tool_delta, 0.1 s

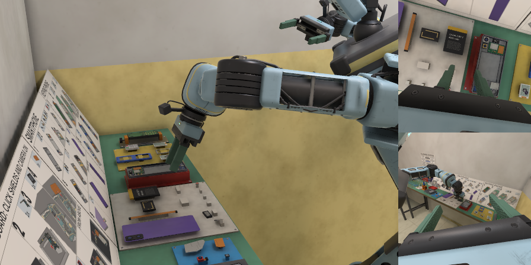R 308 140 1524, -75 7 -65, -63 -37 69, 110. L -88 434 1167, -43 90 -11, -24 0 97, 46. Base. Camera 501, -1 29 96, 100 4 0

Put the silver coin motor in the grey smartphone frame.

R500500500500500500500 L464480485501498499500 B500500500
